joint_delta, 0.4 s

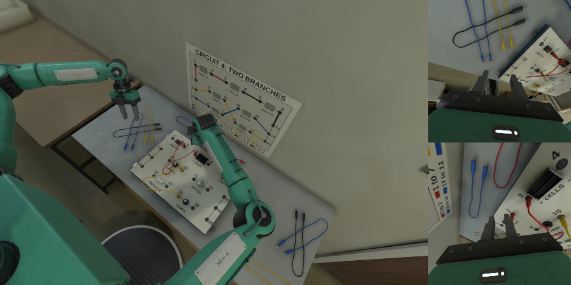R joints 75 14 -80 80 79 -69 -65, 653 86 101, 11 40 -91, -76 -56 -34, 22. L joints 93 64 -96 100 -66 88 -123, 525 336 167, -26 -30 -92, 39 -90 18, 50. Torso joints 597. Base. Camera 262 -276 898, 45 28 -84, 61 -79 6

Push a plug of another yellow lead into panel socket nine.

R518524460643242477902500 L412425495353649496569495 B500500500
